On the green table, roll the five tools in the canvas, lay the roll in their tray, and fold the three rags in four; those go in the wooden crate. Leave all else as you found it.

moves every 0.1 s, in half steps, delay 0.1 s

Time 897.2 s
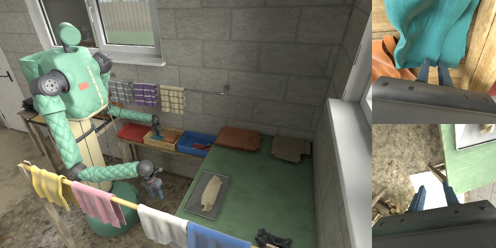C532 R445767473522597491590476463040e316747511 L406845741503600508423497564018e287744721

L500496500500500500497
L498496499500500500497
L498498499500500500497
L498498499500500500497
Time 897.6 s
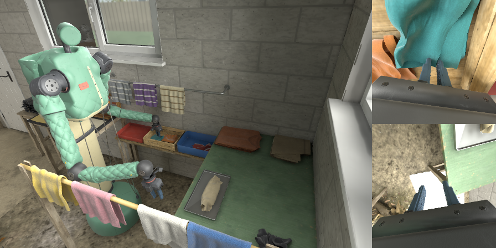C532 R445767473522597491590476463040e316747511 L406845740503600508423497564012e288744721

L499498502500500500497
hold
L498496499498500499497
hold
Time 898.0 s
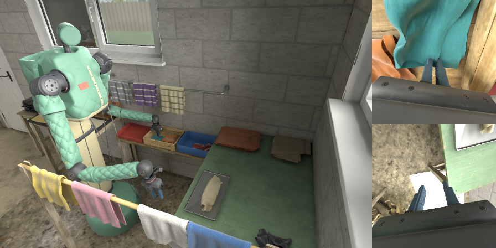C532 R445767473522597491590476463040e316747511 L406845741503600508423497564001e288744722

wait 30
L498496499501500498535
L498496499499500497500
L497496501497500497500
L497494501494500498500
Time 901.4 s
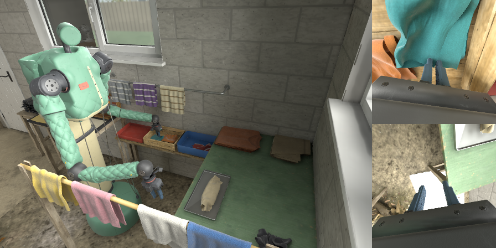C532 R445767473522597491590476463040e316747511 L406844740504600507423499564031e287743722

L497494501494500498500
hold
L498496499498500499500
L498496499
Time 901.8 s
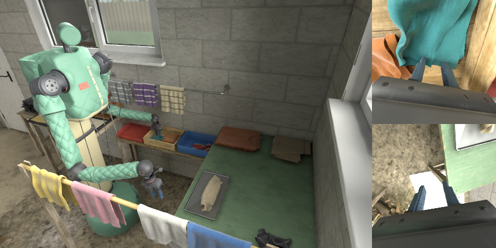C532 R445767473522597491590476463040e316747511 L406844741505600504423501564036e286743722

hold
hold
L498502499
L498506499
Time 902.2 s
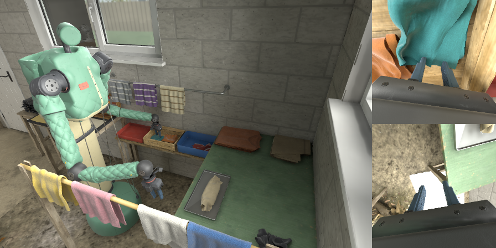C532 R445767473522597491590476463040e316747511 L406844741505600504423502564036e286743723

L498508499e506506492
L498508499e506506492
Le504504495
hold
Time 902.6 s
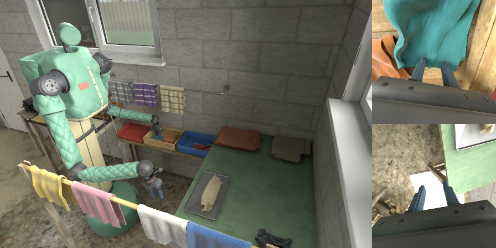C532 R445767473522597491590476463040e316747511 L406846741505600504423502564036e287744721

hold
L497498503501500498494
L494498504
L489498504500500500500
L489498504
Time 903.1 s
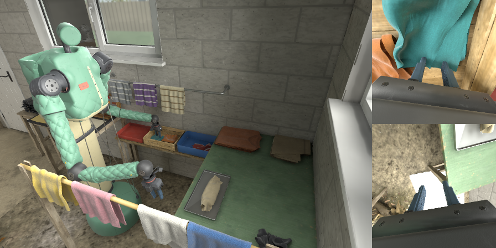C532 R445767473522597491590476463040e316747511 L405846741506600504423502564030e286743722

L491498505500500500494
L491498505
L491498505500500500494
L491498505
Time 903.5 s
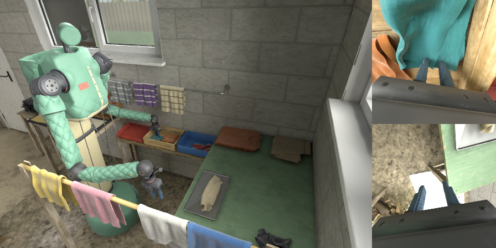C532 R445767473522597491590476463040e316747511 L403846742506600504423502564018e285742722

L494498504500500500494
hold
L498498499500500500496
hold
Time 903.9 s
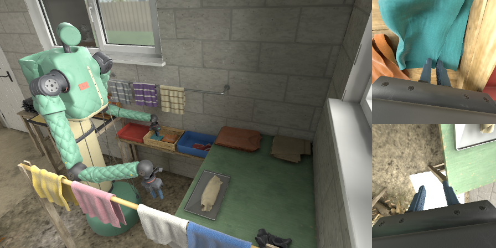C532 R445767473522597491590476463040e316747511 L402846743506600504423502564013e284742723

L498498499500500500497
hold
hold
L497504501
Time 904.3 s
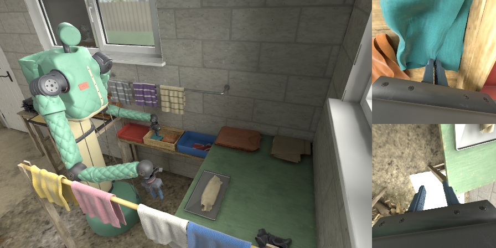C532 R445767473522597491590476463040e316747511 L403845743506600503423502564005e284742723

L497504501500500500497
hold
hold
hold
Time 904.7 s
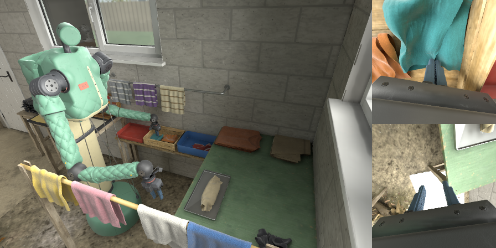C532 R445767472522597491590476463040e316747511 L403845743507600503423503564002e284742723

hold
hold
L496508500501500503504
hold
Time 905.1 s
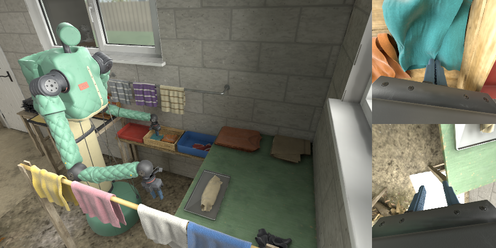C532 R445767472522597491590476463040e316747511 L403845743507600503423503564002e284742723

hold
L493508501500500500500
hold
L493508501504498506500
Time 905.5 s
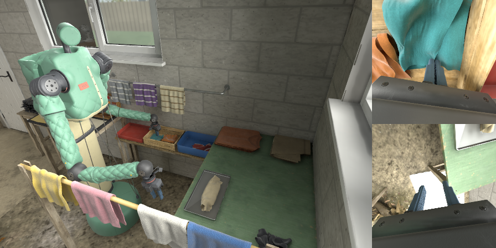C532 R445767472522597491590476463040e316747511 L403845743507600504423503564002e284742723

L491508501507492514500e523514488
L491508501509490519500e530518485
L491508501509490519500
L490508502507490514500
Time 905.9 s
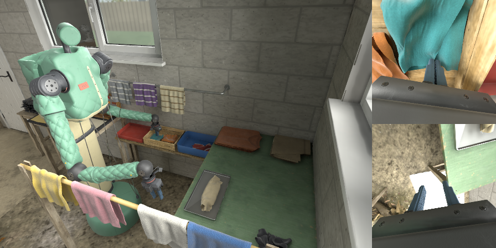C532 R445767472522597491590476463040e316747511 L402845743496600509420491559002e288744721

L488508503505488509500
L486508503504488506500
L485508504502490505500
L482508505502490505500
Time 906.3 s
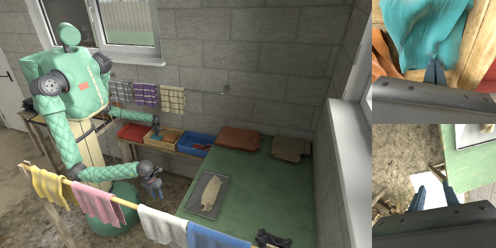C532 R445767473522597491590476463040e316747511 L401845743491599511416486553002e289745720

L480508507502490505500
L478506506505490504500
L475506507503490503500
L481506505503492503500
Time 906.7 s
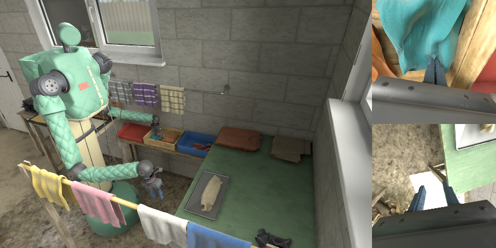C532 R445767472522597491590476463040e316747511 L398845744488598513414483547002e289745719

L488506503
hold
hold
L498506499498502499500
L502506496
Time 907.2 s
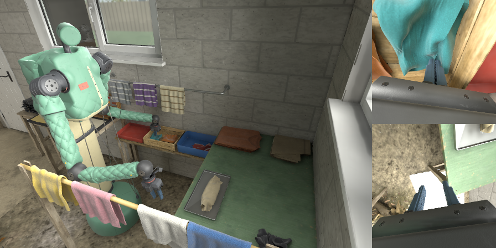C532 R445767472522597491590476463040e316747511 L397845745487598513413482545002e288745718

L504506495499502497500e508504492
L507504494497504497500e508506492
L509504495497504497500
L509504495497504497500
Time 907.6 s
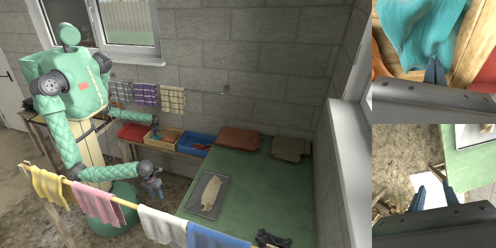C532 R445767473522597491590476463040e316747511 L398845744488598512413483547002e288746718

L509504495
L507504494498502495500
L507504494498502495500
L506504496498504495500
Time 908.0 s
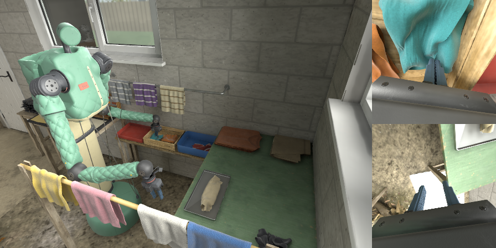C532 R445767473522597491590476463040e316747511 L400845744490599511414486549002e289746718

L509504495
L509504495497502497500
L509506493497502497500
L507506494498502495500
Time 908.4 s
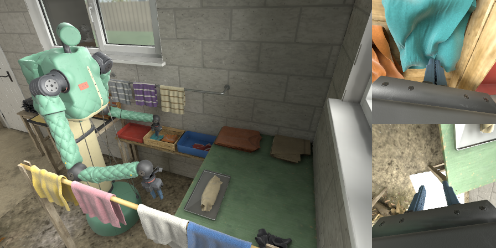C532 R445767473522597491590476463040e316747511 L402845743493599510415489551002e290746719

L504504495499502497500
hold
hold
hold
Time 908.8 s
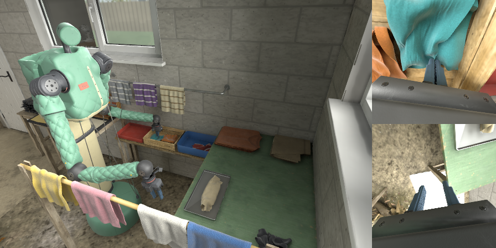C532 R445767473522597491590476463040e316747511 L403845742494599510415490552002e290746719

L501504498
L503504497
L506504496
L508504497
L508504497
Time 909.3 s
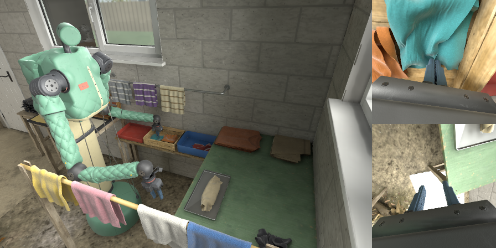C532 R445767473522597491590476463040e316747511 L404845742494599510415490552002e291746719

L505502498
L503500497
L501496498
L500492500501498498500
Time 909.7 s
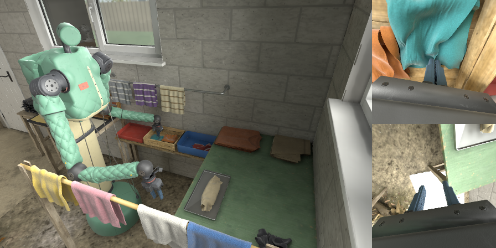C532 R445767473522597491590476463040e316747511 L405845742494599510415490552002e292746719

L497490501
L498488499e501502492
L498488499
L498486499500498500500
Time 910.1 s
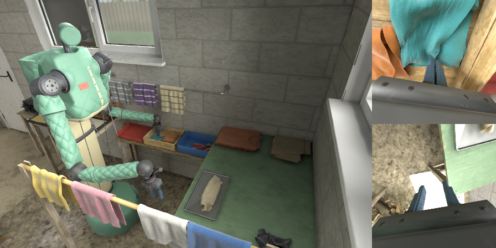C532 R445767473522597491590476463040e316747511 L405843742494599510415490551002e291746718

L497488501
L493490501500496500500
L487494505500494500500
L482496505502494501500
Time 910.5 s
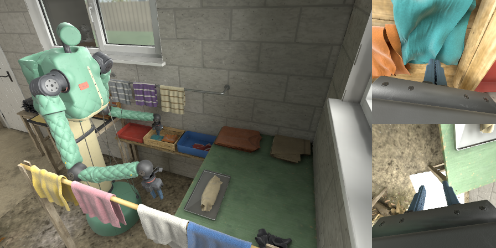C532 R445767473522597491590476463040e316747511 L405841742494599510414490550002e290746718

L482496507502494501500
L482496507502494501500
L483496508500494500500
L485496504502494501500
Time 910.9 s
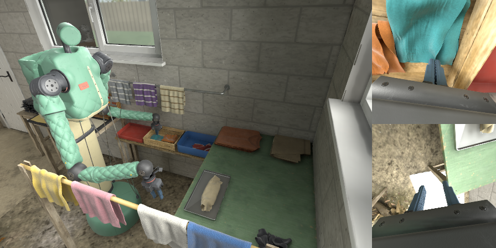C532 R445767473522597491590476463040e316747511 L401841744493599510412489545002e287745717

L488498503
L489502504501496503500
L489502504501496503500
L489500504501496503500e502504490
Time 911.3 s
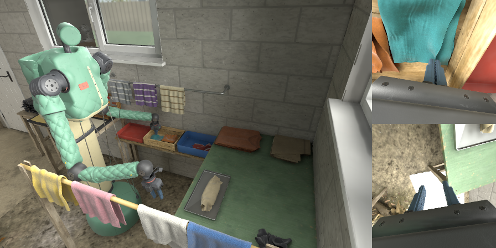C532 R445767473522597491590476463040e316747511 L399841745491599511410488542002e287745717

L486502503502496501500
L488502503502496501500
L488502503502496501500
hold
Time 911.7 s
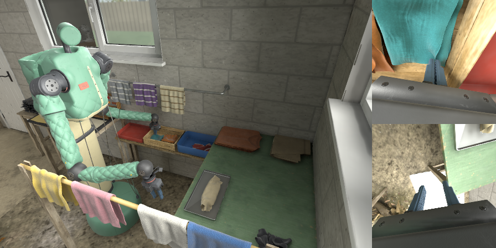C532 R445767473522597491590476463040e316747511 L397842745490599512409486540002e286745715

hold
hold
L498498499500500500514
hold
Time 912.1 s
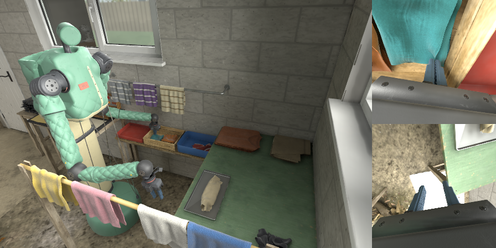C532 R445767473522597491590476463040e316747511 L396842746490599512409486539004e285745715

hold
hold
L497498501
hold
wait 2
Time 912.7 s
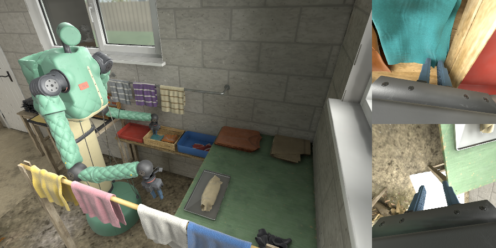C532 R445767473522597491590476463040e316747511 L396842746490599512409486539016e285745715

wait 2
L498496499
L500492500505500498500
L500488500508500497500
L501484498511500496500
L502480496511500496500
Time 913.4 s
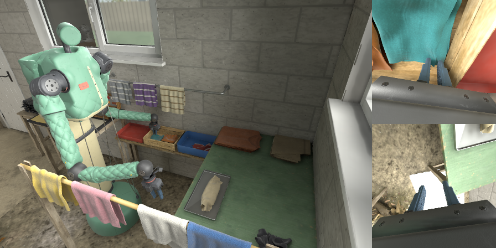C532 R445767473522597491590476463040e316747511 L396841746491598515409486539016e284745715

L501476494509500495500
L501474494508500497500
L501474494508500497500e492502488
L502474490511500494500
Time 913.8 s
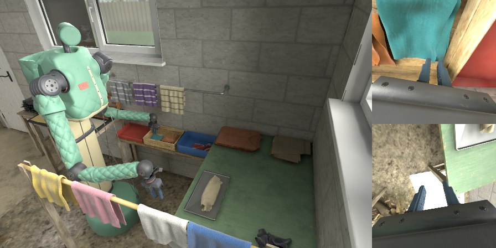C532 R445767473522597491590476463040e316747511 L397836744494597522408486538016e281744713

L503472484516500489500
L504468476519500486500
L505466467517500486500
L505466459517500486500
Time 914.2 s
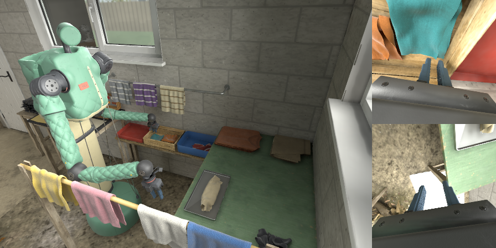C532 R445767473522597491590476463040e316747511 L398830740502594533407489536016e276744708

L505464454519500486500e477502451
L503464451519500486500e479502447
L505462454519500486500e480500450
L506462457517500486500e482500455
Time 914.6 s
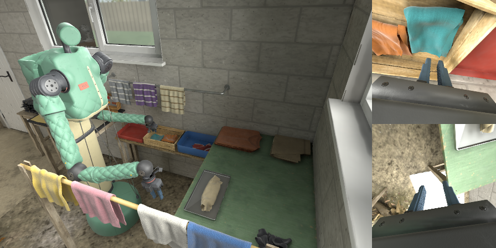C532 R445767472522597491590476463040e316747511 L399823730511588546406494535016e271744698

L507464457512498488500
L506466457508498491500
L507464457508498491500e493500475
L507464459510498491500e496496505
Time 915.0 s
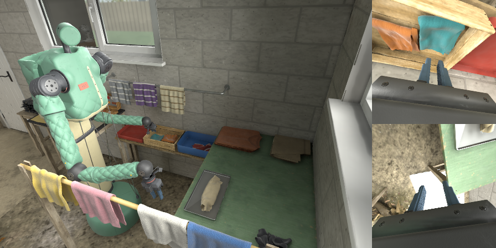C532 R445767472522597491590476463040e316747511 L400816722517584552406498534016e268744692

L507462457510498491500e498498510
L507464457508498491500e499502491
L508464456508498491500e501504487
L507464457508498491500e507502514
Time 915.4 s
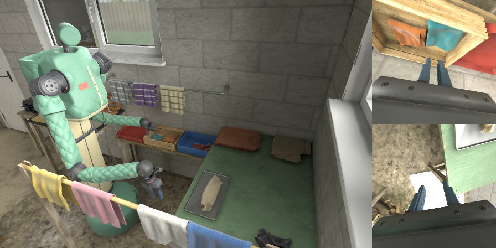C532 R445767472522597491590476463040e316747511 L402809713521579558405502532016e267743691

L508462456508498491500e509502515
L508470466508498492500
L503486484
hold
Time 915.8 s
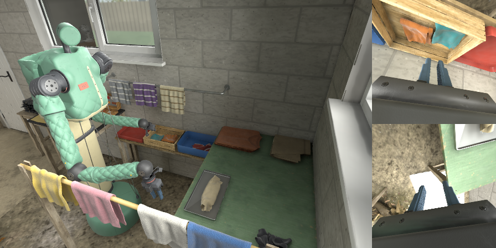C532 R445767472522597491590476463040e316747511 L403802704525574562405506531016e267743692

hold
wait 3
L500500504
hold
hold
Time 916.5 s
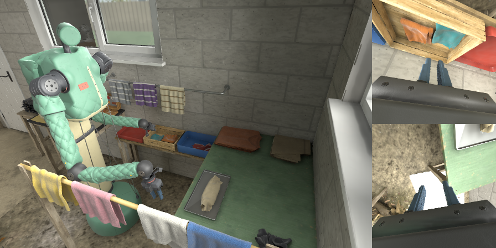C532 R445767472522597491590476463040e316747511 L404802705525574563405506531016e267743692

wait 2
L502500496498500499500
L508502486496500498500
L516506472492500499500e521512496
L526508461490500498500e530516496
